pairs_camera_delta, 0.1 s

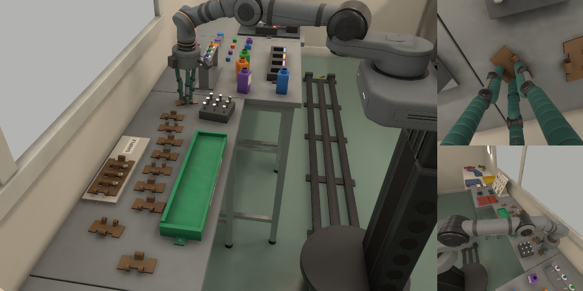R -122 -182 1438, -5 79 61, 21 60 -77, 25. Base. Camera 721, 0 -81 -59

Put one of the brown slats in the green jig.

position x=+0 y=-21 z=-16 rotation rx=+0.0 ry=+0.1 rz=+0.2 grip=-6 | base forward=+0 left=+0 turn_left=+0.0
